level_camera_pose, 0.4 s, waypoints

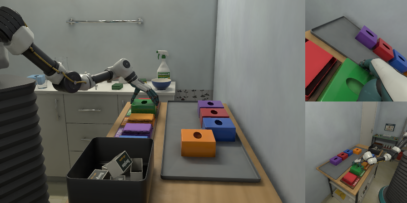R -45 421 1444, 2 100 5, 100 -1 -8, 96, tips 15 -21 119, 21 113 121, 4 111 123, -12 112 120, -28 103 103. Base. Camera 486, 0 28 96, 100 1 0
R489605611502600505600499492096t500500500i500500500m500500500r500500500l500500500 B500500500

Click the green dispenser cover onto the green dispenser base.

R489605611501600505600499493096t500528506i500480506m500489502r500493502
